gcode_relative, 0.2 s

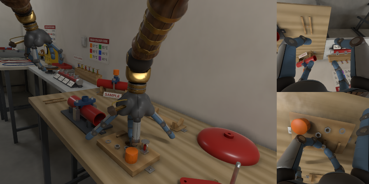R 562 -232 908, 0 0 -100, 57 82 0, 17, tips 0 -17 163, 145 0 159, 0 19 164, -146 0 158. L 500 404 1087, 39 15 -91, -70 69 -19, 110, tips 0 65 179, 64 0 179, 0 -65 179, -65 0 178. Base. Camera 199 -593 1238, 69 67 -29, 71 -69 9

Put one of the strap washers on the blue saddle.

T1 G91 G1 X0.0 Y0.0 Z0.0 A0.0 B0.0 C0.0 S14.4
T1 M100 (thumb) 0.0 -0.7 -1.4
T1 M100 (index) -1.9 0.0 1.7
T1 M100 (middle) 0.3 -0.6 -2.1
T1 M100 (ring) 4.1 0.0 3.2
T2 G91 G1 X0.0 Y0.0 Z0.0 A0.0 B0.0 C0.0 S110.2
